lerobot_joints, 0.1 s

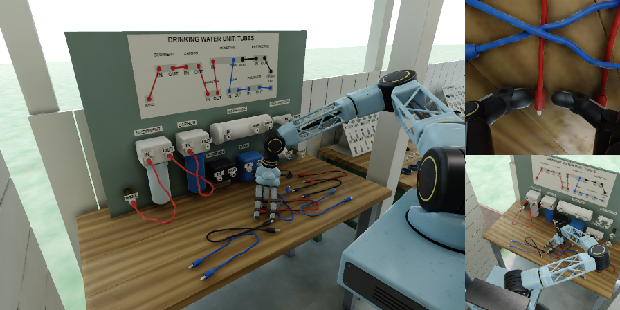R joints 59 78 69 114 -88 59 -84, 666 -78 3, 8 8 -99, -71 70 0, 25, tips 0 -25 157, 30 125 157, 0 23 159, -30 125 157. Torso joints 534. Base. Camera 8 627 636, 71 -58 -39, -64 -76 -3
{"j1.pos": 59.3, "j2.pos": 77.6, "j3.pos": 68.6, "j4.pos": 113.5, "j5.pos": -87.6, "j6.pos": 58.9, "j7.pos": -83.7, "grip.pos": 16, "thumb_x.pos": 0.0, "thumb_y.pos": -25.4, "thumb_z.pos": 157.3, "index_x.pos": 30.3, "index_y.pos": 125.2, "index_z.pos": 156.5, "middle_x.pos": 0.0, "middle_y.pos": 22.6, "middle_z.pos": 159.4, "ring_x.pos": -30.3, "ring_y.pos": 124.9, "ring_z.pos": 156.9, "t1.pos": 534.5, "forward.pos": 0.0, "left.pos": 0.0, "turn_left.pos": 0.0}

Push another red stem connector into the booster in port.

{"j1.pos": 59.3, "j2.pos": 77.6, "j3.pos": 68.4, "j4.pos": 113.6, "j5.pos": -87.9, "j6.pos": 58.7, "j7.pos": -83.5, "grip.pos": 17, "thumb_x.pos": 0.0, "thumb_y.pos": -25.8, "thumb_z.pos": 158.2, "index_x.pos": 30.3, "index_y.pos": 127.2, "index_z.pos": 154.6, "middle_x.pos": 0.0, "middle_y.pos": 23.1, "middle_z.pos": 160.4, "ring_x.pos": -30.3, "ring_y.pos": 124.3, "ring_z.pos": 156.4, "t1.pos": 534.1, "forward.pos": 0.0, "left.pos": 0.0, "turn_left.pos": 0.0}
